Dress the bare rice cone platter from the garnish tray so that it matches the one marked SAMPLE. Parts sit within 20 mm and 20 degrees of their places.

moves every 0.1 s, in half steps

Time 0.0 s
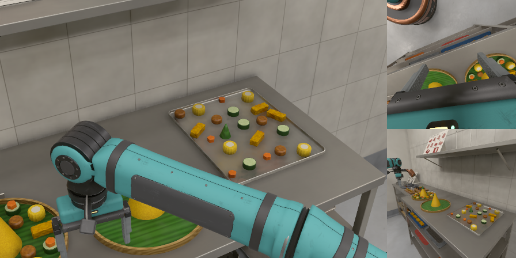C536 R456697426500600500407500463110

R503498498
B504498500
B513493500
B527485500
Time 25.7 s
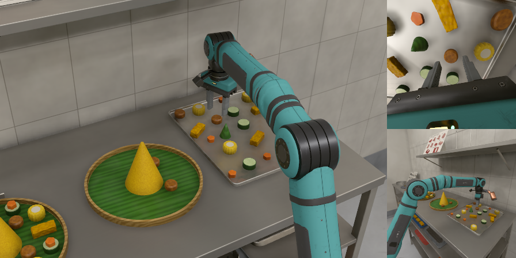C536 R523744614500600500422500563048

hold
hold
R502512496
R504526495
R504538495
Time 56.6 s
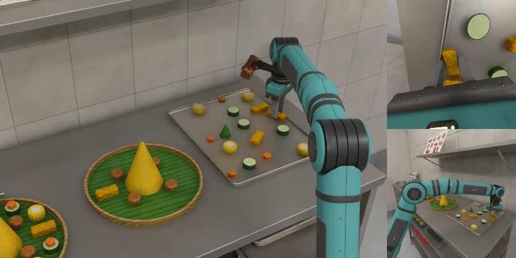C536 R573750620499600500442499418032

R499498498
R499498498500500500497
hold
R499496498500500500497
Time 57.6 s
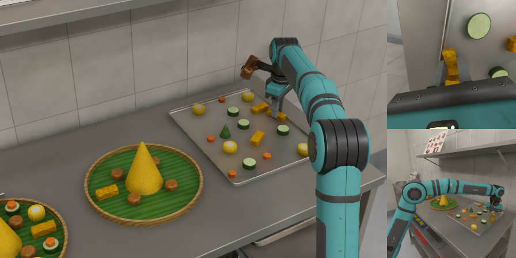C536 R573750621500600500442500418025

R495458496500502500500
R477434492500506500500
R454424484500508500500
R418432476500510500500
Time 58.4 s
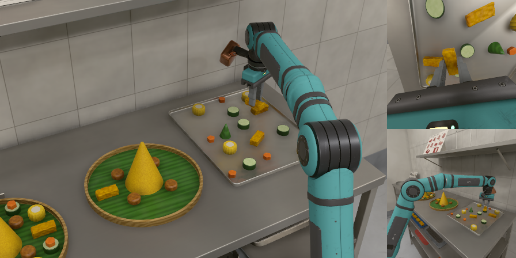C536 R551736615500600500435500424025

R364490454500512500500
R364492451501512502500
R365494448501512502500
R367496444501512502500
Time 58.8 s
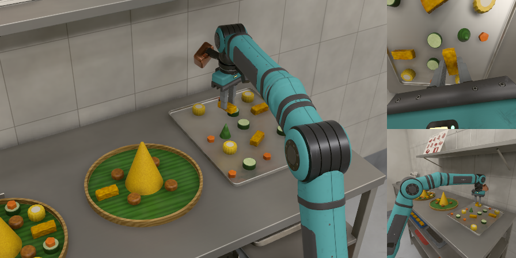C536 R528734607500600500430500429025

R369496440500512500500
R371498436500512500500
R374496431498512501500
R377496427498512501500
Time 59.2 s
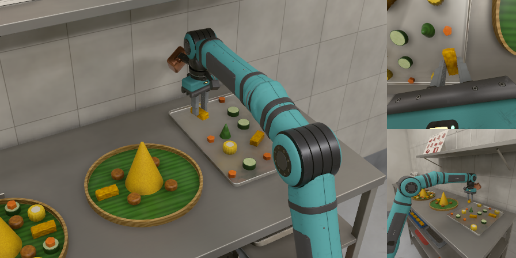C536 R506735598501600500425500434025

R379496423500512503500
R381496419501512502500
R383498415501512502500
R386500413500512500500
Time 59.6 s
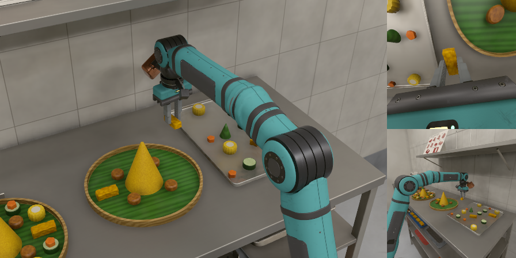C536 R486734585500600500420500439025

R389504410498512501500
R391508409498512501500
R395512411498512501500
R405526419500512500500
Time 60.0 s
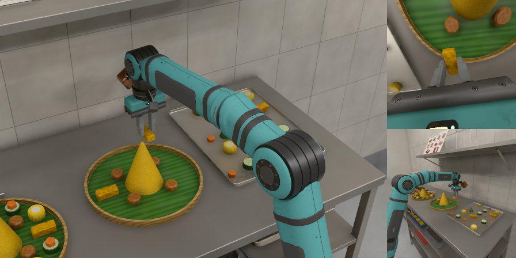C536 R467736570500600500416500445025

R422542431500512500500
R448558454500510500500
R473560473500508503500
R492550489
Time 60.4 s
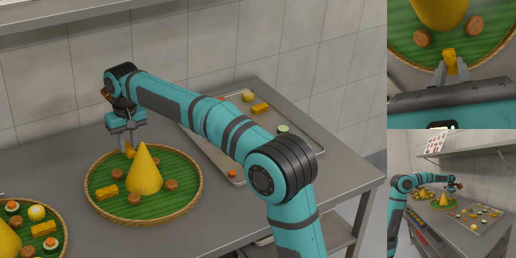C536 R456744561501600500413501450025

R499534496
R503518498500500500500
hold
hold
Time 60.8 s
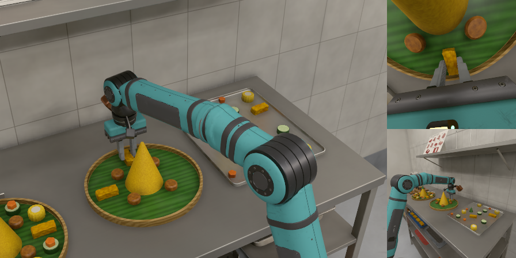C536 R455749561500600500413500451025

hold
hold
hold
R503496500
R507496502
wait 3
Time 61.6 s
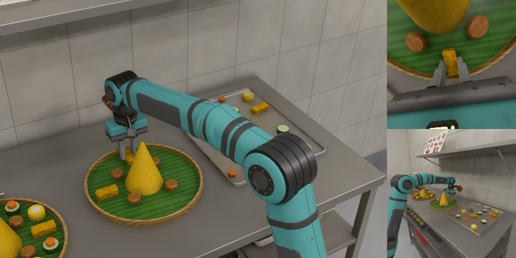C536 R456749561500600500413500451025

hold
R502496499500500500509
hold
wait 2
R502492499
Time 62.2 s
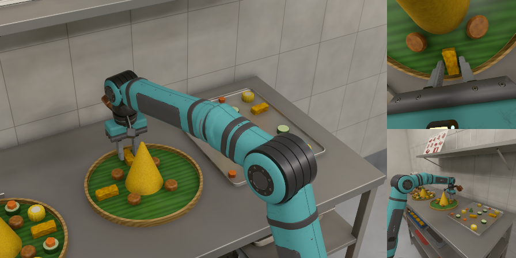C536 R456749561500600500413500451034

R504474499500502500500
R510454503501506502500
R526432515501520502500
R550426530500532500504
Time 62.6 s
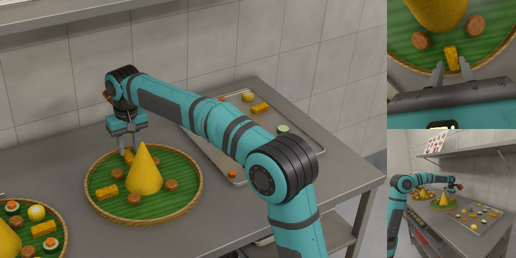C536 R457744562500600500411500454034

R578438552500540500500
R600458565500542500500
R616478576500542500500
R623488578500542500500
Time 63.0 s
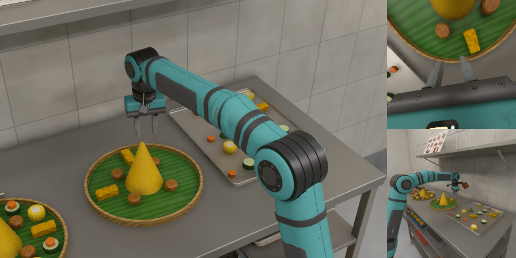C536 R471736572500600500403500476038

R624494580500542500500
R624496580500542500500
R623498578502542499500
R623500578502542499500
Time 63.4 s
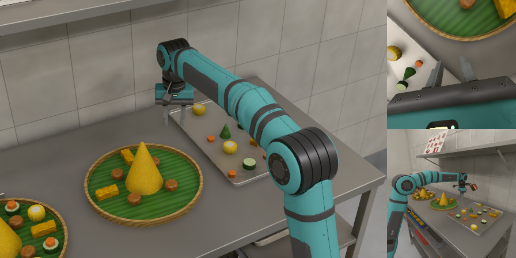C536 R492735585499600500400499501038

R623502578502542499500
R622502581502542499500
R622504581499542498500
R621504580499542498500
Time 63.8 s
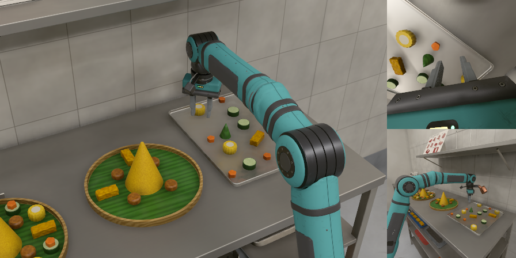C536 R512736598499600500403499525038

R621504580500542500500
R621502577502542499500
R621502580502542499500
R620506578500542497500
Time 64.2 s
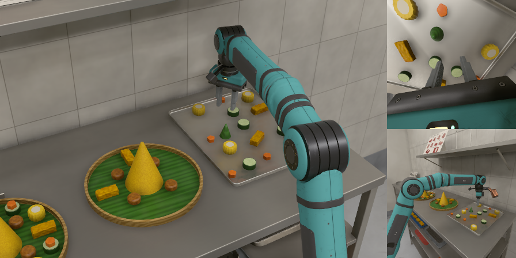C536 R532737612499600500413499548038

R621506580500542497500
R617510578502542499500
R611512572502542499500
R595520561500542500500
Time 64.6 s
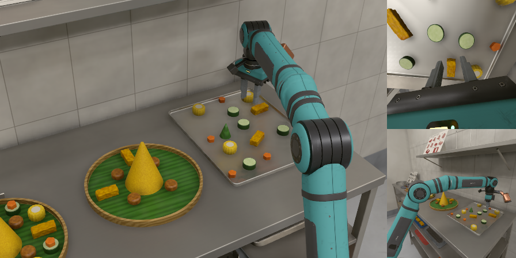C536 R552739625500600500427500568038

R565526541500542500500
R537528523500538500500
R513518508502526499500
hold
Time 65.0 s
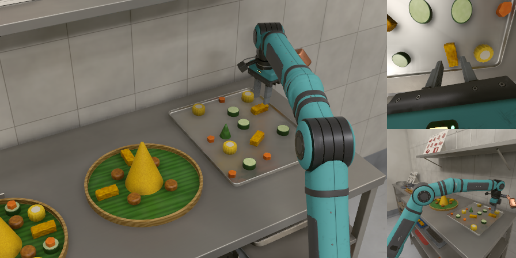C536 R561743631499600500444500583038

R499500498
hold
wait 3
R496496495
hold
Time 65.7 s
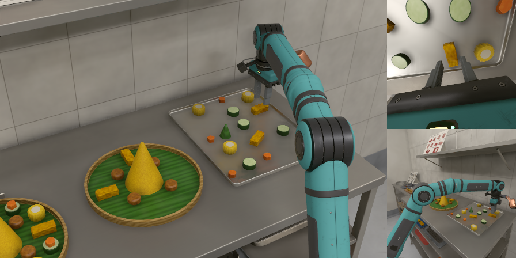C536 R561744631500600500445500584038

R495496496
hold
R498498497
hold
hold
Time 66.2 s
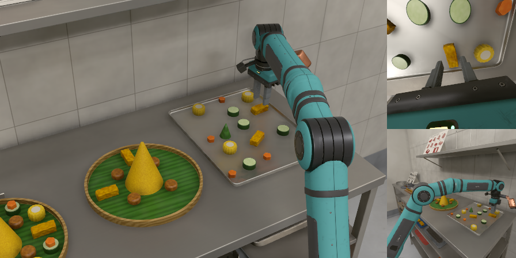C536 R561744630500600500445500584038

R498512497
R498526497500498500500
R498538497
R498538497500498500497
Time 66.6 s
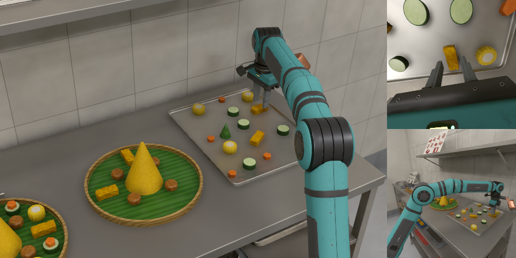C536 R560747630500600500445500583038

R499532496500498500496
R500520497
R500510497500500500497
R499502498
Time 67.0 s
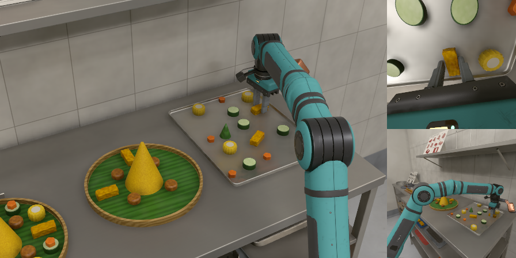C536 R561752630500600500444500583031

hold
R499496498500500500497
hold
R499498498500500500497
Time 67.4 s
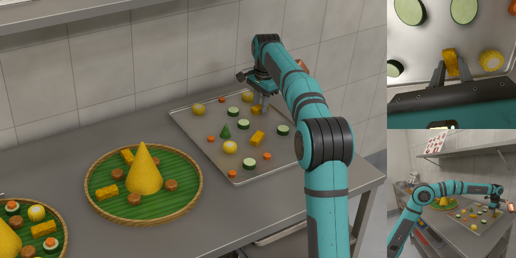C536 R560752630500600500444500583028

hold
R498498497502500499497
hold
hold
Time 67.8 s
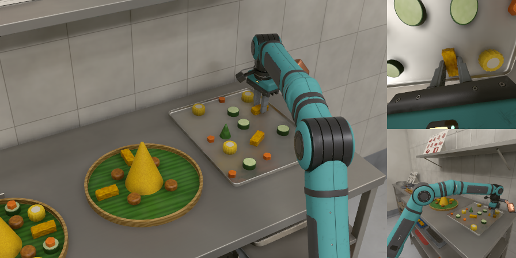C536 R560752630500600500444500583025

R500498497500500500500
hold
hold
R499480498
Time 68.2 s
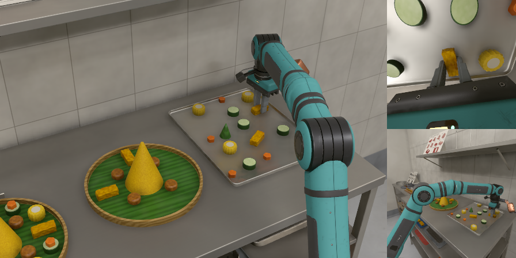C536 R560752630500600500444500583024

R495460496
R482432486
R464420472500502500500
R436426453
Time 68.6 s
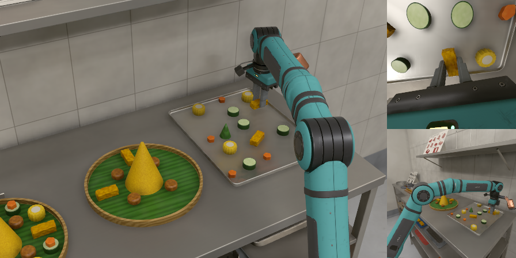C536 R558744629500600500444500583024

R410446435500504500500
R393466422
R387480414
R389486410500502500500
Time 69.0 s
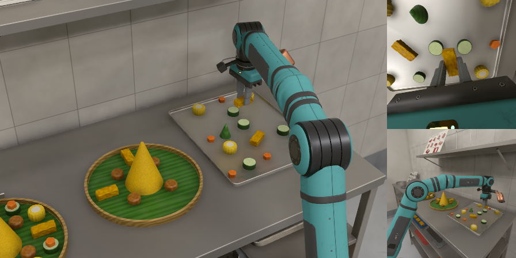C536 R542737618500600500446500584024

R392492408
R397494402500504500500
R402494398
R408494392
